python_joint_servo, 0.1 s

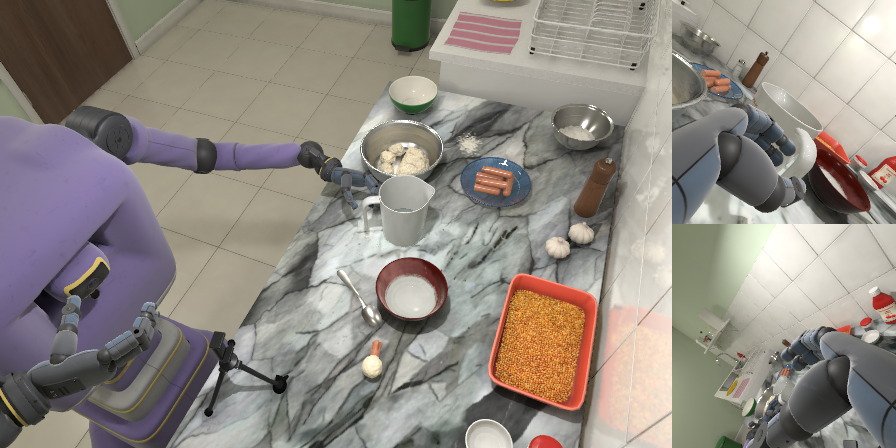R joints 62 32 -18 119 89 -65 89, 450 -87 468, -29 95 -7, 95 28 -13, 83, tips 17 -11 104, 26 92 107, 7 92 107. L joints 8 39 16 81 106 -37 12, 552 479 109, 57 -80 -22, -81 -58 0, 25, tips 17 -20 106, 26 -61 107, 7 -61 107. Torso joints 322. Camera 882 -226 1004, -32 54 -78, 91 41 -8
right.servo_j([1.076, 0.564, -0.311, 2.079, 1.553, -1.131, 1.550])
right.gripper.move(0.083)
right.move_thumb(0.017, -0.011, 0.104)
right.move_index(0.026, 0.092, 0.107)
right.move_middle(0.007, 0.092, 0.107)
left.servo_j([0.141, 0.686, 0.272, 1.407, 1.845, -0.652, 0.210])
left.gripper.move(0.025)
left.move_thumb(0.017, -0.020, 0.106)
left.move_index(0.026, -0.061, 0.107)
left.move_middle(0.007, -0.061, 0.107)
torso.move(0.322)

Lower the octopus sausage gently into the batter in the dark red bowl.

left.servo_j([0.100, 0.720, 0.328, 1.420, 1.874, -0.696, 0.209])
